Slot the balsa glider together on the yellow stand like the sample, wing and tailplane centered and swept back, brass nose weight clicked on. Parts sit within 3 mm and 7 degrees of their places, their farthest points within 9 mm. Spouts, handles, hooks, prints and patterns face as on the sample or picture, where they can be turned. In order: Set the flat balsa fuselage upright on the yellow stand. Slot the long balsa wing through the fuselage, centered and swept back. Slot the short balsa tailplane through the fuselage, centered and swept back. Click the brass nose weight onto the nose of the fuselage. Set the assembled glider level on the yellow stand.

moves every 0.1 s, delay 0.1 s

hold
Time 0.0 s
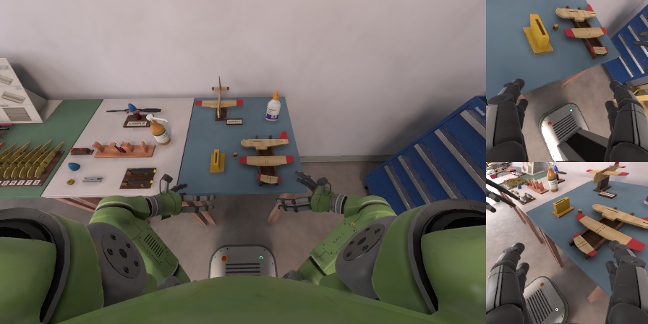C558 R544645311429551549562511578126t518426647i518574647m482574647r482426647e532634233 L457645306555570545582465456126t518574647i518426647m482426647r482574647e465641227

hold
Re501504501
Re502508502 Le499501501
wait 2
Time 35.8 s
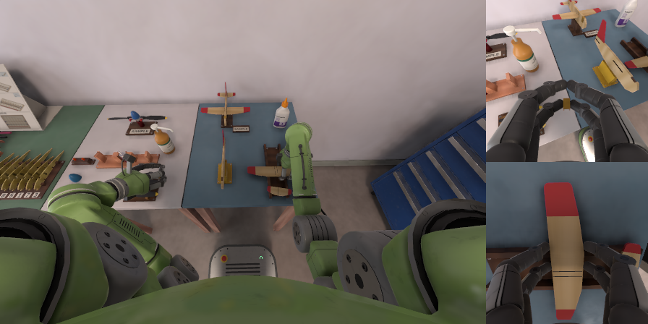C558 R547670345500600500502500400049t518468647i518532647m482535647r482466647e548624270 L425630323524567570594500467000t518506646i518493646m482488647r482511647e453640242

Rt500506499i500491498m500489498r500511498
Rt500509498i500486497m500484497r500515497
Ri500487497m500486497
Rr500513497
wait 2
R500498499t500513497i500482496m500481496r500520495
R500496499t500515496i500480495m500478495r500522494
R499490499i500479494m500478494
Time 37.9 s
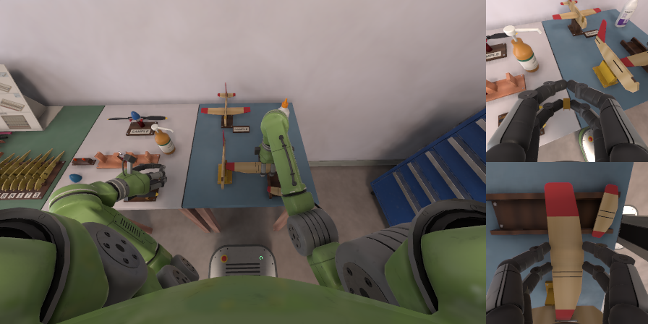C558 R523653341500600500503500400046t518469646i518530646m482532646r482468646e543612269 L425630323524567570594500467000t518506646i518493646m482488647r482511647e453641242

hold
hold
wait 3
R500500498
R498500498
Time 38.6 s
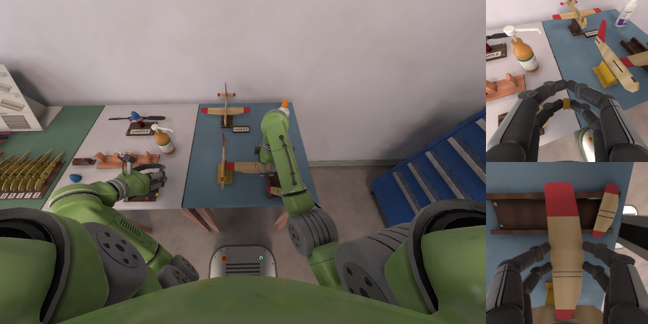C558 R523653341500600500503500400046t518469646i518530646m482532646r482468646e543612269 L425630323524567570594500467000t518506646i518493646m482488647r482511647e453641242

R497500498
R496500499
R496500499
R496499499
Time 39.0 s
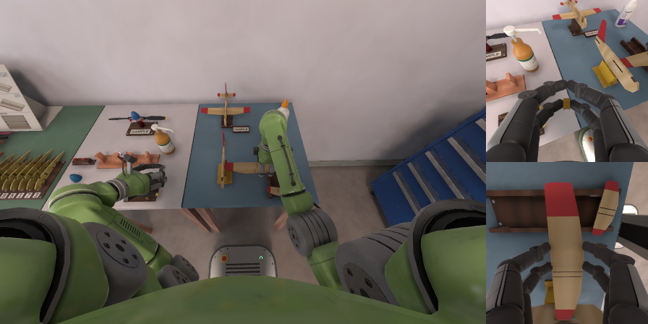C558 R522653341500600500503500400046t518469646i518530646m482532646r482468646e542612269 L425630323524567570594500467000t518506646i518493646m482488647r482511647e453641243

R496499499
R496499499
R496500499
R496499499
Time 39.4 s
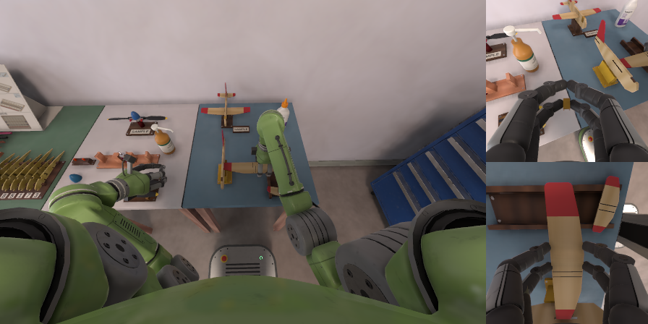C558 R520653341500600500503500400046t518469646i518530646m482532646r482468646e542612270 L425630323524567570594500467000t518506646i518493646m482488647r482511647e453641242

R497499499
hold
hold
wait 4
R497500499
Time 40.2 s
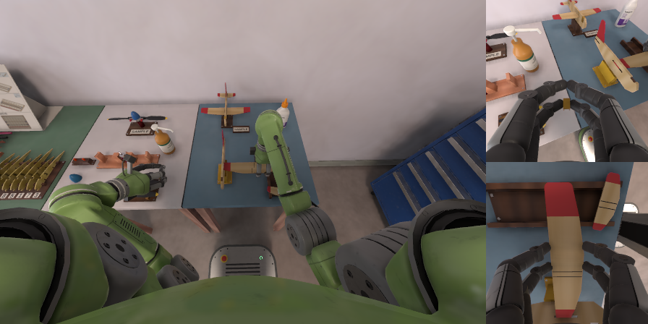C558 R519653341500600500503500400046t518469646i518530646m482532646r482468646e541612270 L425630323524567570594500467000t518506646i518493646m482488647r482511647e453641242

R493500499
R487501500500499501500
R483502500500499502500
R479502500500500503500
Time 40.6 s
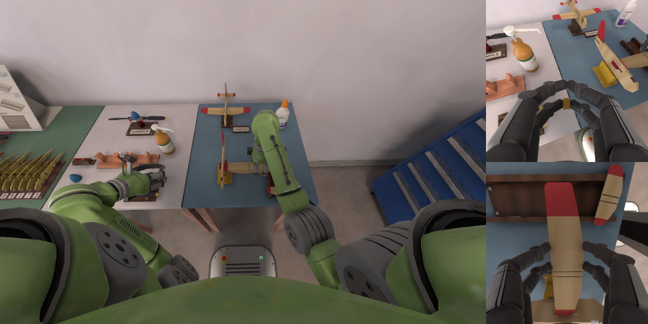C558 R515654341499600500504500400046t518469646i518530646m482532646r482468646e540612271 L425630323524567570594500467000t518506646i518493646m482488647r482511647e453641243

R478502500500500503500
R478501500500500503500
R479501500500500503500
R478500499500500504500
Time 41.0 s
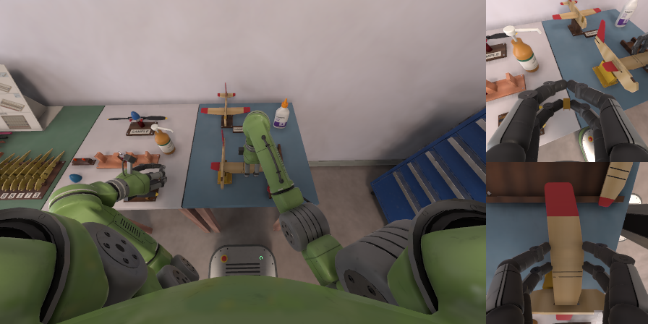C558 R506655341495600500504500400046t518469646i518530646m482532646r482468646e538612272 L425630323524567570594500467000t518506646i518493646m482488647r482511647e453641242

R478499499
R477499499500500503500
R476499499
R476498499
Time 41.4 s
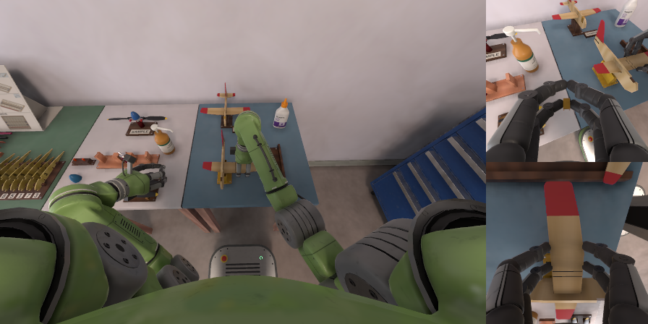C558 R497655342492600500504500400046t519469646i518531646m482532646r482468646e535612274 L425630323524567570594500467000t518506646i518493646m482488647r482511647e452641242

R476498498
R479498498
R483498498 L498500499
R489499499
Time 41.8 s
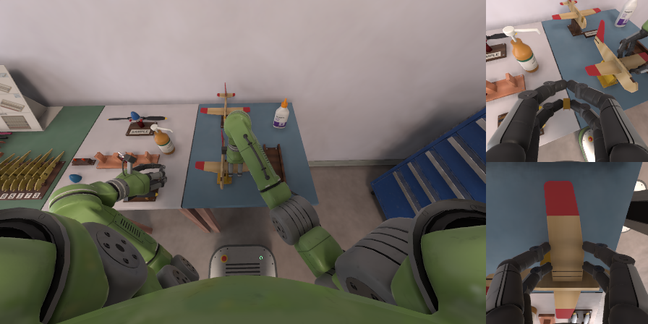C558 R490654341491600500504500400046t519469646i518531646m482532646r482468646e532610276 L425630323524567570594500467000t518506646i518493646m482488647r482511647e452641242

R493499499
hold
R499500499500500501500
hold
